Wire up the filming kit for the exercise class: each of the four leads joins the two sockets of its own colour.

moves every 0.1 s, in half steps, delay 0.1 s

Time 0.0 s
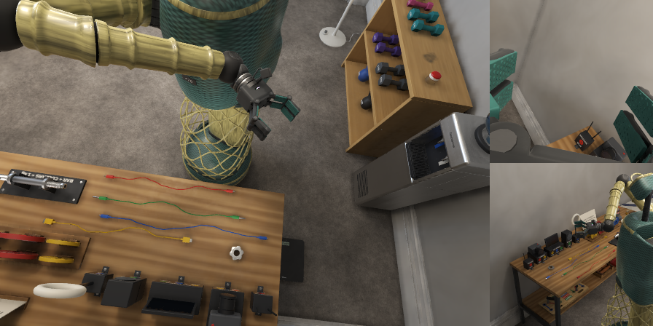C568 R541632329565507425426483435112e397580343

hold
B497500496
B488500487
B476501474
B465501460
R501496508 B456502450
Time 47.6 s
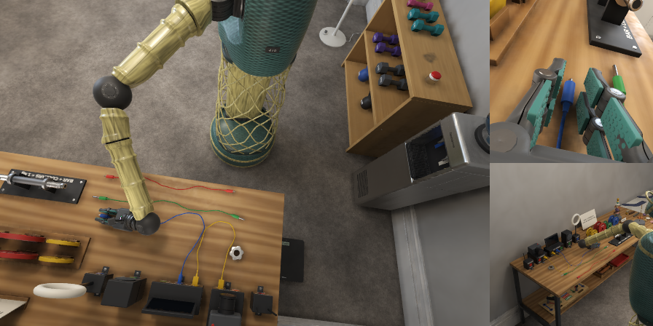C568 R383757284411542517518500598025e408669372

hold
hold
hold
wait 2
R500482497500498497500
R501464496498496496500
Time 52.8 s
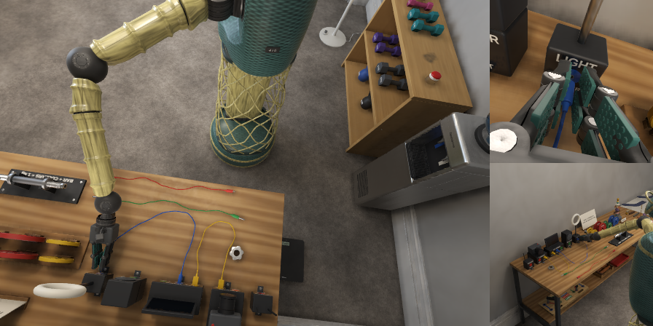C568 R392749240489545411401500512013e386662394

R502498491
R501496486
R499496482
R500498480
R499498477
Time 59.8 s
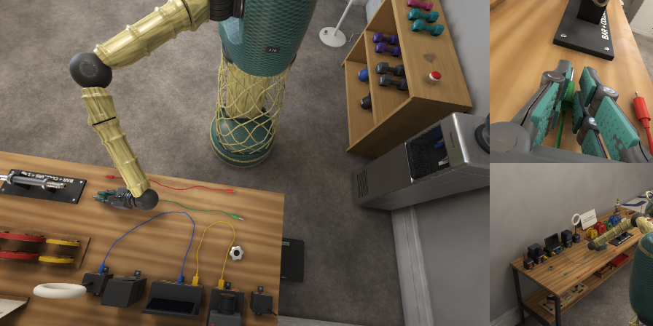C568 R378757304410542511512500599013e394657383

hold
hold
R504482498500498497500
R508462493499494494500
R514450488500486490500
R522450484499476484500
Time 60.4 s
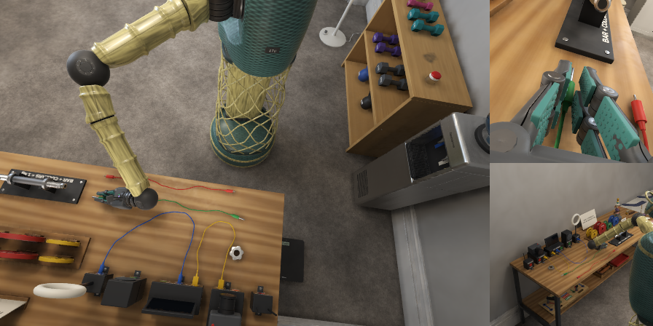C568 R379752302411545508508500600013e391653386

R529458477500470480500
R531468471500468480500
R534474468501468481500
R538480469503468482500
R541482465505466484500
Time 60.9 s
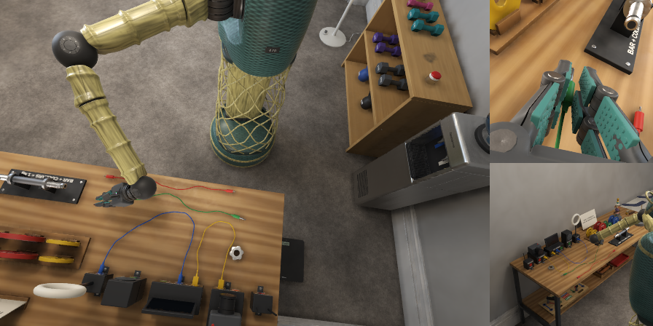C568 R387743295422560484480500598013e383645395

R543484465506466485500
R545488463505466486500
R545492463503464490500
R546494462503462492500
R546494462502462497500e498502506
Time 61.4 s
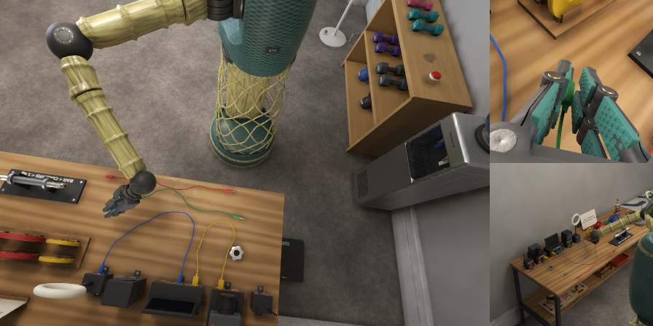C568 R399740285438570464449500586013e382642397

R547498460500462500500
R547502460497462500500
R547504460495462504500
R546506462492464507500
R543508462490464507500
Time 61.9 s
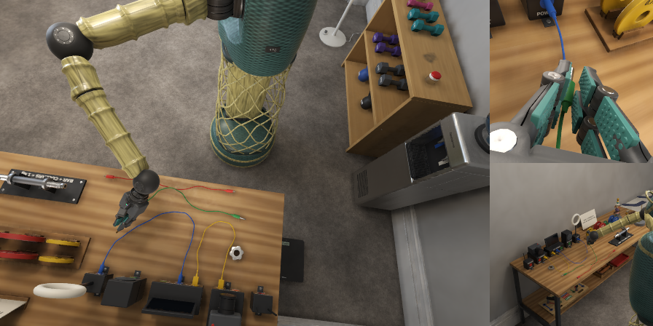C568 R411740273454568443422500563013e383643395

R540510463487464508500
R539514464484466508500
R537516463482468507500
R534516461481468506500
R529518461480468507500
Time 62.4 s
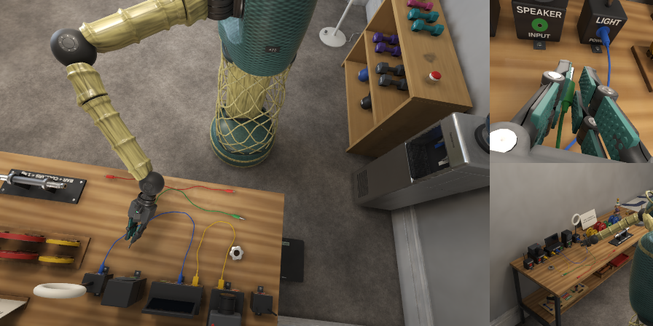C568 R422743262471557423406500535013e385647393

R521520458478468506500
R516522455480470503500
R508518456487480500500
R501512461493492500500
R499504477497498500500
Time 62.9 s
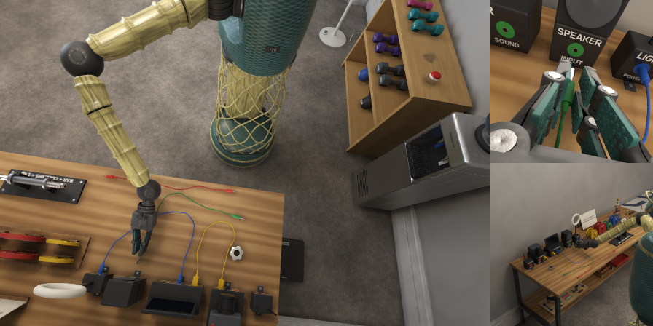C568 R426748250489543410401500512013e389655389

hold
hold
hold
hold
R497498490
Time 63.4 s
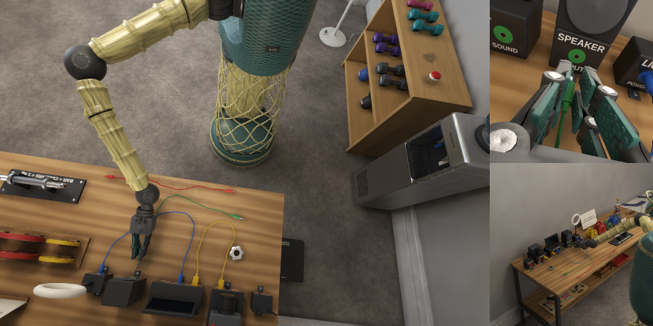C568 R426749249490543410401500512013e389656389

R493496480502498501500
R493498475503498500500
R497498478503500500500
R497498483
R500498487
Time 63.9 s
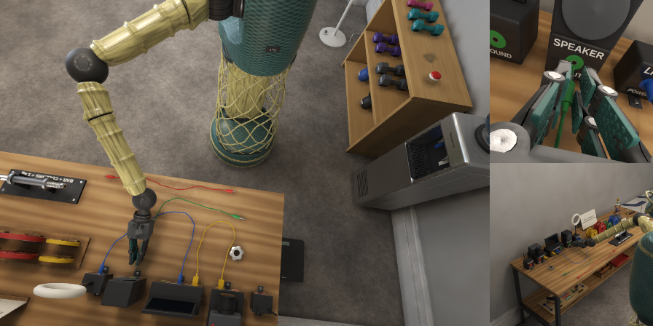C568 R424749243490544411401500511013e392655385

R500498490
R502498491
R502498491
R500498490
R500498487
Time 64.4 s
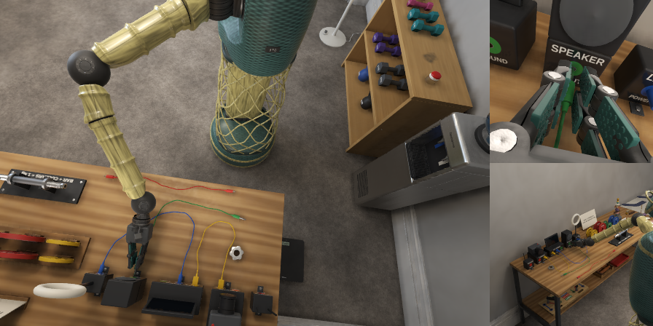C568 R424749240490544411401500511013e394655384

R499498484
R500498483
R499498482
R498498479
R498498479
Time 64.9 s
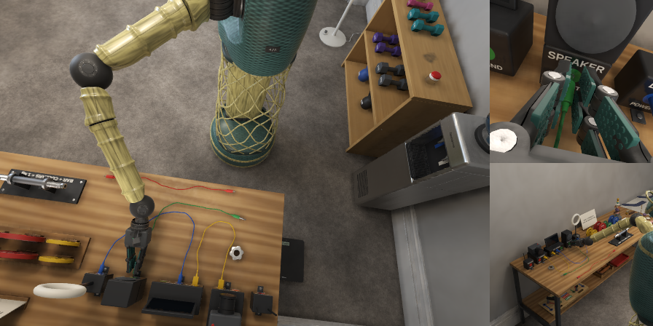C568 R423749236490545411401500511013e396656381

R499496474
R497496470
R497498470
R499498472
R497496473
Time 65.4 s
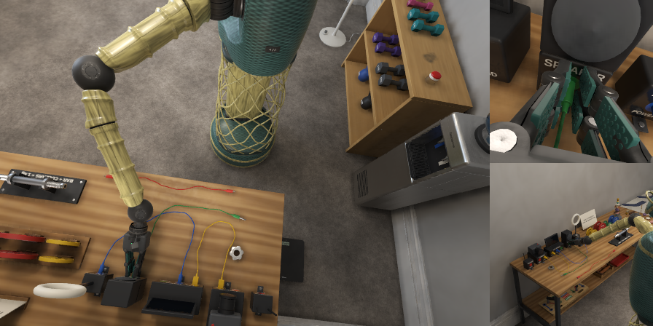C568 R423749234490546412401500511013e398655378

R498496476
R500496487
R502496497
R501496498
hold
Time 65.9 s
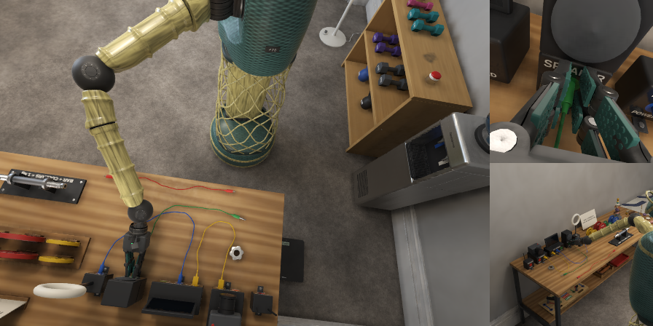C568 R423749233490545411401500511013e398656379

R504496498
hold
hold
R503498500
R503498502500500500500
hold
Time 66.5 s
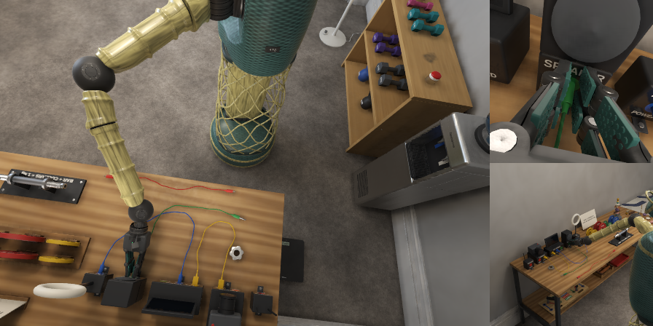C568 R423749233490545411401500511013e398656379

hold
R503498502500500500515
hold
hold
hold
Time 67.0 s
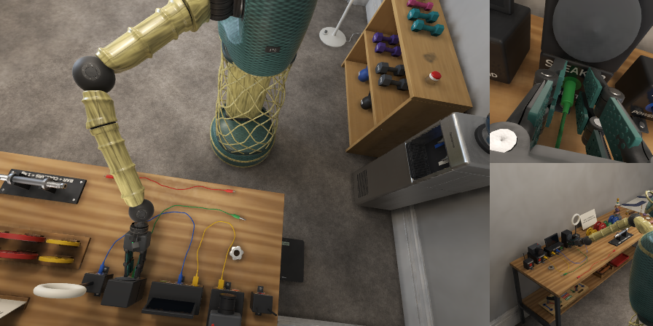C568 R423749234490545411401500512028e398656379

hold
hold
R503484517500498500500
R508468536503496500500
R518456550507490500500
R530454554513480500500
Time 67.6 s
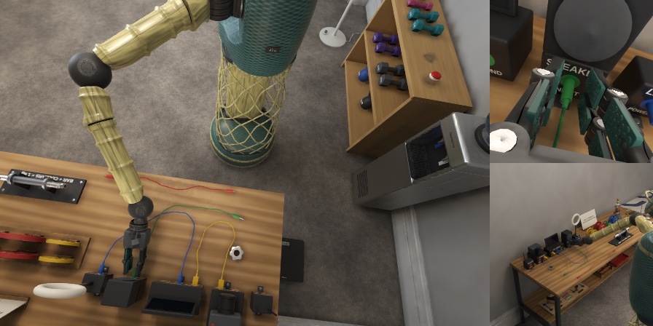C568 R424744239492546412400500509028e392650384

R545460553517474500500
R560470550519470501503
R569478548519468501500
R573482546519468501506
R577486544518468503500
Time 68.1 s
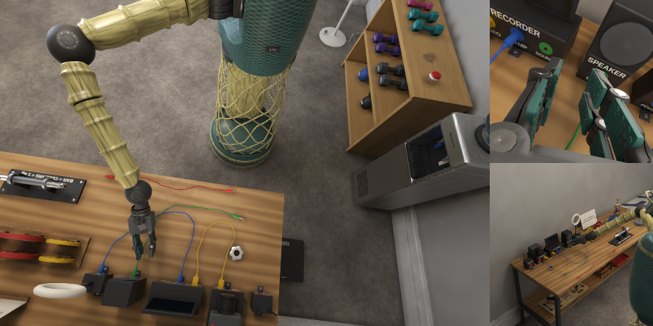C568 R439736253513559420401500484034e390631387

R581490545516466505504
R585494546514464505500
R585494546509464504504
R585498546506464502500
R590500547503464500504
